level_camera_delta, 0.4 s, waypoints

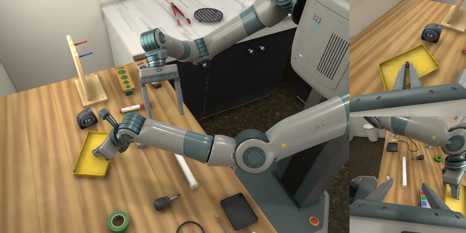R -31 695 680, 17 72 -67, -97 0 -25, 100. L -270 796 596, -58 78 25, 40 0 92, 12. Camera 1662, 0 72 69, 100 0 0

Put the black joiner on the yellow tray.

R500500500500500500500 L500503499500500500522
